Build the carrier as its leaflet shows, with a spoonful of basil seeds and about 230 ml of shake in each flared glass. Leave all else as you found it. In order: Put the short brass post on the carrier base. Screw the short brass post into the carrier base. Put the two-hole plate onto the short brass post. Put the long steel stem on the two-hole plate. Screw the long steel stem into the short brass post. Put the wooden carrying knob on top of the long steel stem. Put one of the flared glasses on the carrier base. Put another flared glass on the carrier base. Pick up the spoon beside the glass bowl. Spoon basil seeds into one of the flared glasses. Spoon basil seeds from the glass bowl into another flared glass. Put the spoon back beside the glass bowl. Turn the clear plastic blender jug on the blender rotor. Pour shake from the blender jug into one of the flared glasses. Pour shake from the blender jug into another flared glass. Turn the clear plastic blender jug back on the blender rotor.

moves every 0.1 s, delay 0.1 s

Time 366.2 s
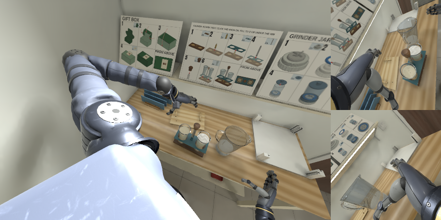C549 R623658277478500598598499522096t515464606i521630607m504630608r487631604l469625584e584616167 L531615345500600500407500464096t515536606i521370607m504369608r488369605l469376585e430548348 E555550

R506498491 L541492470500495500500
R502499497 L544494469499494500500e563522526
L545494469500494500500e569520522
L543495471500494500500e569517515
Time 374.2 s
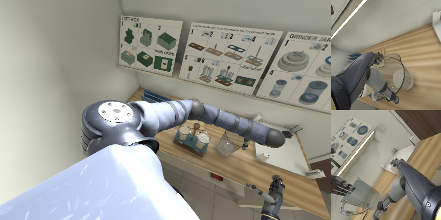C549 R624658274478500598598499522096t515464606i521630607m504630608r487631604l469625584e585615165 L606642324500600500515500401096t517526617i521387620m503390624r488394622l472397603e534587325 E555550

L499501499499483500500
L500501500499482500500
L500501501499482501500
L500501500499482500500
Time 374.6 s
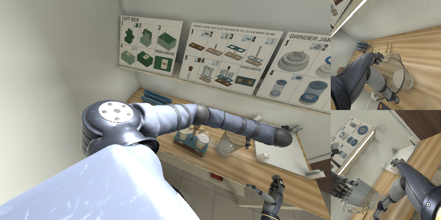C549 R624658274478500598598499522096t515464606i521630607m504630608r487631604l469625584e585615165 L606642324500600500540500408096t517526617i521387620m503390624r488394622l472397603e538587319 E555550

L500501500500484500500t494475507m502523502r501509502e510493490
L500501500500487500500
L500501501499491500500e507490497
L500501501499494500500
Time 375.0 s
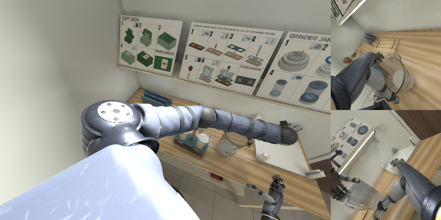C549 R624658274478500598598499522096t515464606i521630607m504630608r487631604l469625584e585615165 L606642324500600500558500419096t517526617i521388620m504390624r488394622l472397603e542583316 E555550

L500502501
L500503501e501496501
L500503501499499500500t498485506i499514505m501511502r501504501
Lt501500500i500500501m500500501r500500501
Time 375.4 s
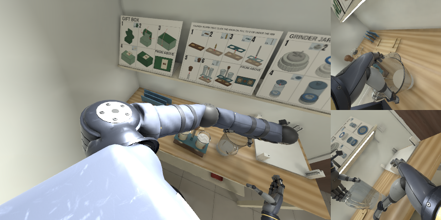C549 R624658275478500598598499522096t515464606i521630607m504630608r487631604l469625584e585615165 L606642324500600500560500420096t517527616i521386619m504390624r488394622l472397603e543582315 E555550

Lt500501499i500499499m500499499r500499499l500498499
Lt499502498i500499499m500498498r500498499l500497498
Lt498503497i500500498m500497497r500497498l500496497
Lt499505495i500494495m500490492r500488492l500491493
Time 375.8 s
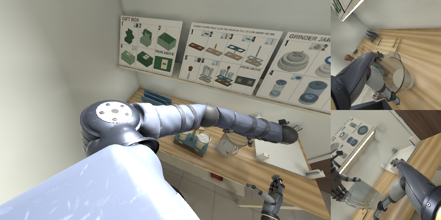C549 R624658275478500598598499522096t515464606i521630607m504630608r487631604l469625584e585615165 L606642324500600500560500420096t519530614i522383617m504387622r488391620l472395601e543582315 E555550

Lt497509490i499488489m500486488r500479484l498482485
Lt495508488i499487489m500485487r500484488l498486487
Lt495505490i500492494l499491491
Lr500496496l499496495
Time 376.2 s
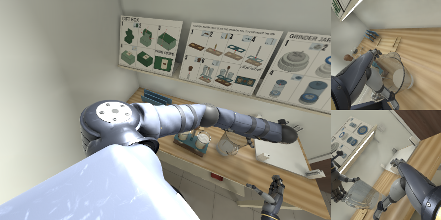C549 R624658274478500598598499522096t515464606i521630607m504630608r487631604l469625584e585615165 L606643324500600499560500420096t514537605i521370606m504371609r488372607l470380589e543582315 E555550

Lt499502496i500500501m500499499
Ll499496495
Lt503503496
Lt504503497
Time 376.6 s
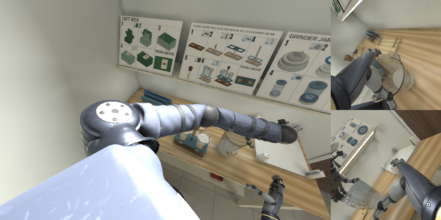C549 R624658274478500598598499522096t515464606i521630607m504630608r487631604l469625584e585615165 L606643324500600499560500420096t511536605i521370607m504370608r488370604l470377585e543582315 E555550

Lt504503497
L500499500t504502497
L500495500t504502498
L500488500e500491507
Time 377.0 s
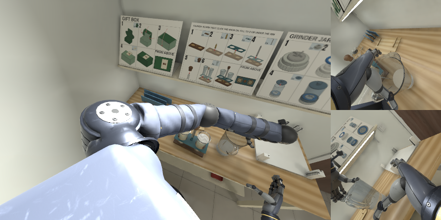C549 R624658274478500598598499522096t515464606i521630607m504630608r487631604l469625584e585615165 L606642324500600500560500420096t515537605i521370607m504370608r488369604l470376585e543582315 E555550

L500481500t501500500e501486510
L499475500500502500500t499499501e500486512
L498472498500504500500e499484514
L498472496500507500500e498478516
